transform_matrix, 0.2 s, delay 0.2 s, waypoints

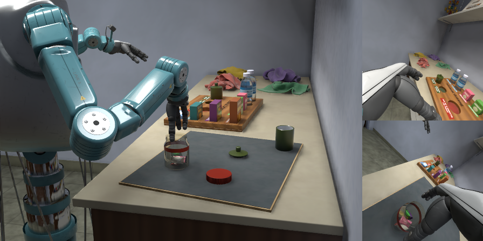R 389 -210 117, 0 0 -100, 52 85 0, 96, tips 16 -12 123, 24 102 126, 7 106 125. L 429 430 247, 71 -41 -57, -50 -86 0, 96, tips 15 12 123, 21 -106 124, 4 -106 125. Base. Camera 54 -1308 484, 29 92 -28, 95 -31 -2
right matrix: -0.854 0.521 -0.002 0.389 0.521 0.854 0.004 -0.210 0.004 0.002 -1.000 0.117; gripper: 0.096; thumb: 0.016 -0.012 0.123; index: 0.024 0.102 0.126; middle: 0.007 0.106 0.125
left matrix: 0.493 -0.503 0.710 0.429 -0.289 -0.864 -0.412 0.430 0.821 -0.002 -0.572 0.247; gripper: 0.096; thumb: 0.015 0.012 0.123; index: 0.021 -0.106 0.124; middle: 0.004 -0.106 0.125
base: 0.000 0.000 0.000

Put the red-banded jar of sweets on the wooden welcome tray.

right matrix: -0.854 0.521 -0.002 0.389 0.521 0.854 0.004 -0.210 0.004 0.002 -1.000 0.124; thumb: 0.016 -0.010 0.124; index: 0.024 0.104 0.125; middle: 0.007 0.105 0.125
left matrix: 0.499 -0.504 0.706 0.429 -0.292 -0.864 -0.410 0.430 0.816 -0.002 -0.578 0.247
base: 0.000 0.001 0.000
